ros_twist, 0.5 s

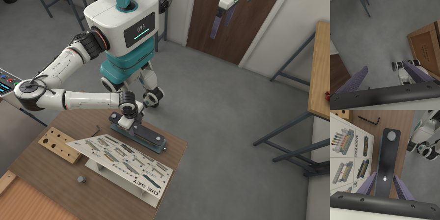R 382 -318 115, 1 0 -100, -22 97 0, 63. L 407 330 346, 0 0 -100, 0 -100 0, 128. Base. Camera 686 -488 910, -28 38 -88, 76 64 4

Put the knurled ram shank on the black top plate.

right_twist: {linear: {x: 0.002, y: -0.010, z: 0.069}, angular: {x: 0.00, y: 0.00, z: -0.05}}
right_gripper: {position: 0.063}
left_twist: {linear: {x: 0.000, y: 0.000, z: 0.000}, angular: {x: 0.00, y: 0.00, z: 0.00}}
left_gripper: {position: 0.128}
cmd_vel: {linear: {x: 0.000, y: 0.000}, angular: {z: 0.000}}
